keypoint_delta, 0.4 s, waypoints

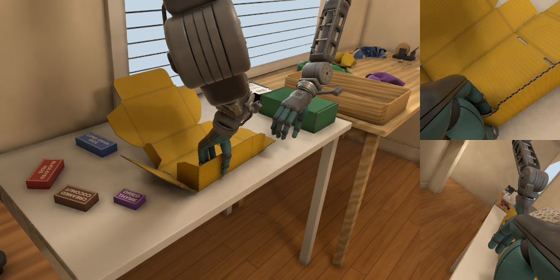R 257 458 948, -20 95 -23, -62 -30 -72, 72, tips 15 3 125, 21 90 125, 4 91 125, -13 91 122. L 51 509 807, 23 95 -19, 72 -30 -63, 0, tips 16 -42 122, 21 -54 123, 4 -55 122, -12 -54 121. Base. Camera 1271, 2 46 89, 100 -4 0

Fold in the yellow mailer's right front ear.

R441525528524496529516518518t500500500i500501500m500500500r500500500 L500509496501498496501499496t503474486i499513495m500504499r501503499 B500500500
